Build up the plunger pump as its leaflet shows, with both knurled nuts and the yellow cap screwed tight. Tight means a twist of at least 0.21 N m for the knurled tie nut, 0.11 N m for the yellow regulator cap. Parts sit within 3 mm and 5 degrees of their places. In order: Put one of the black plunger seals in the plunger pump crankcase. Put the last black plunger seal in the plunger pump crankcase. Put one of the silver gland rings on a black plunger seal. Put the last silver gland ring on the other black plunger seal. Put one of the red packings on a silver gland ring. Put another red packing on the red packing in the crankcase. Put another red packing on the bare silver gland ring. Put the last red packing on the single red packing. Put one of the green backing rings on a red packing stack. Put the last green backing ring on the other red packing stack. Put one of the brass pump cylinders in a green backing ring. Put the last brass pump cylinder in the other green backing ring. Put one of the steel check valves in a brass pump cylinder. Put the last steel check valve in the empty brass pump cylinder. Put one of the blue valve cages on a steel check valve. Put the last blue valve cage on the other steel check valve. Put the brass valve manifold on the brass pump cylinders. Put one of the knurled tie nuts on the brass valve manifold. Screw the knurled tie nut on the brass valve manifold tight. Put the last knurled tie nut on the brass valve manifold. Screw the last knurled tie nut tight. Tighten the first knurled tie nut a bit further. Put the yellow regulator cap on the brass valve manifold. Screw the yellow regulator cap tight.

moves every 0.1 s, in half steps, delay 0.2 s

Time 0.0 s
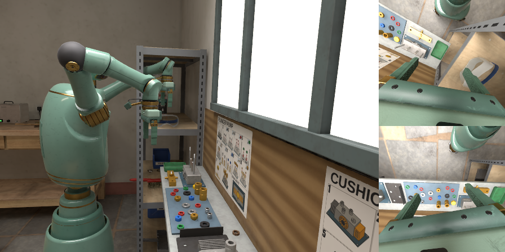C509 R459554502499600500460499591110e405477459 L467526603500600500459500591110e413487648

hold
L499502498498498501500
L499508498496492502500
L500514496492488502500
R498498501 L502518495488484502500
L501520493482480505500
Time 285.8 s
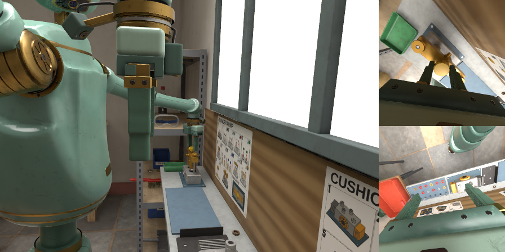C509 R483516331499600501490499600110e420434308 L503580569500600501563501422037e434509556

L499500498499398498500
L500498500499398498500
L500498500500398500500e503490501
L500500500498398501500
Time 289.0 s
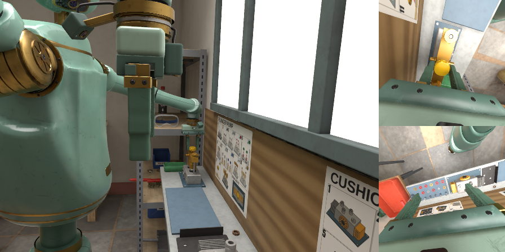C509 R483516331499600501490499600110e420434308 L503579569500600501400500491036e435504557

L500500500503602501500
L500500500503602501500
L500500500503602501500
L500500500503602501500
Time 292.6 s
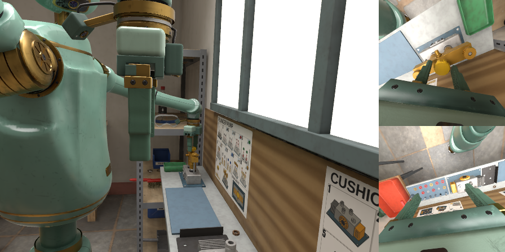C509 R483516331499600501490499600110e420434308 L503580569500600501532499595047e434506556

L500500500498394501500
L500500500497394499500
L500498500499394498500
L500498500499396498500
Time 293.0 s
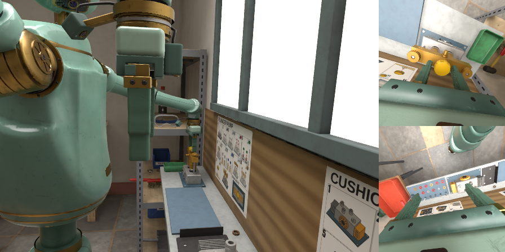C509 R483516331499600501490499600110e420434308 L503580569499600501463498593047e434506556

L500500500499394498500
L498500501499394498500
L498498501499402498500e504490503
L499498498498440501500
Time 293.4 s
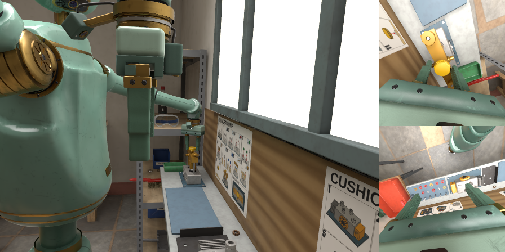C509 R483516331499600501490499600110e420434308 L503580569500600502407499538047e434505556

L500498500500478500500
L500500500
hold
L499500498500508500460
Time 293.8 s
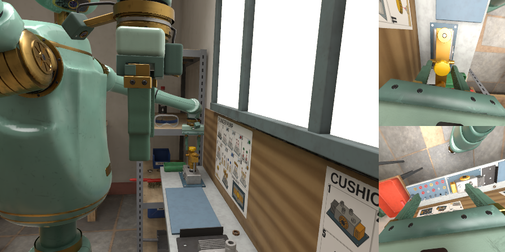C509 R483516331499600501490499600110e420434308 L503580569500600502400500501047e435504557

L500500500500546500460
L500498500500586500461
L500498500501602502500
L500498500501606502500
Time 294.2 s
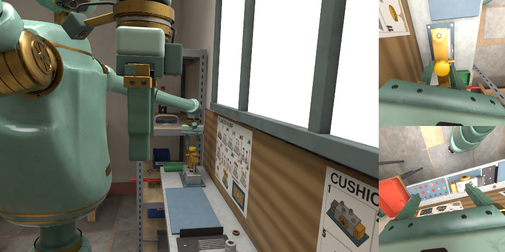C509 R483516331499600501490499600110e420434308 L503580569500600502403499524037e435504557

L500498500501606502500
L500498500501606502500
L500498500503606501500
L502498499503606501500
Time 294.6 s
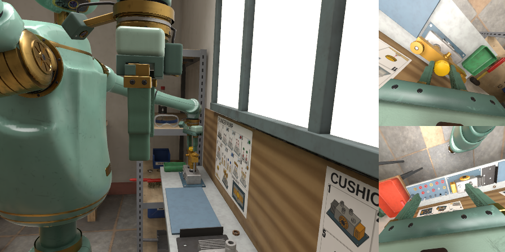C509 R483516331499600501490499599110e420434308 L503580569500600501449499586037e434505557

L502498499503606501500
L502498499503608501500e502498499
L502498499504606500500
L502498499504606500500
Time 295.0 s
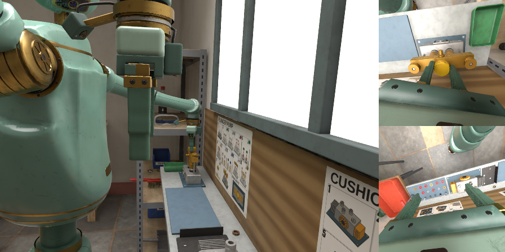C509 R483516331499600501490499600110e420434308 L503580569500600500527500596037e434507556

L502498499504606500500
L501498497504606498500
L501498497502606499500
L501498497502608499500
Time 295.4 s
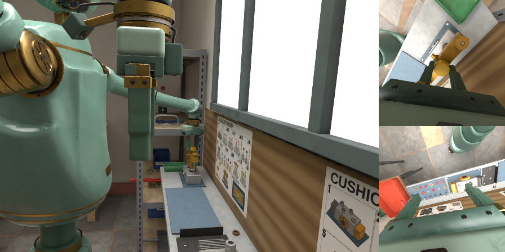C509 R483516331499600501490499600110e420434308 L503580569499600501588501547037e434507556

L501498497502606499500
L501498497502606499500
L501498497502606499500e498498501
L501498497502598499500
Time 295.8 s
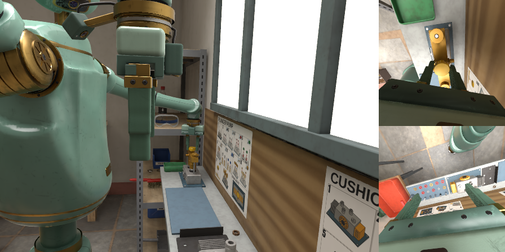C509 R484516331499600501490499600110e420434308 L503580569499600501595501469037e434509556

L499498498502562499500
L499498498500524500500
L499498498500504500500
hold
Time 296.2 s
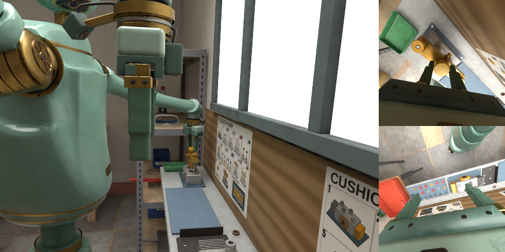C509 R484516331499600501490499600110e420434308 L503580569500600501563501423037e434509556

hold
L499498498500454500510
L499498498500410500500
L499498498499394498500
L498500501499394498500
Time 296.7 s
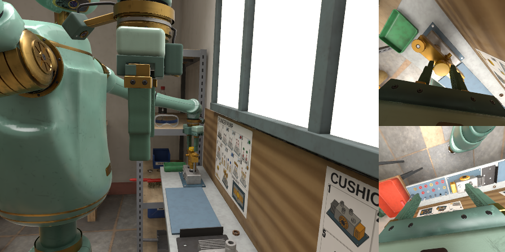C509 R483516331499600501490499600110e420434308 L503580569500600501579501438047e434508556

L498500501498394501500
L500500500498394501500
L500500500499394498500
L500498500499394498500
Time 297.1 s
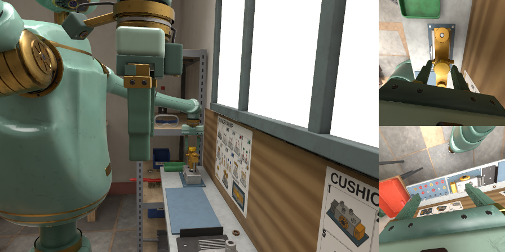C509 R483516331499600501490499600110e420434308 L503580569499600501600500504047e434508556

L497498499500394500500e501490502
L499500498498394501500
L500500500497394499500
L500500500499394498500
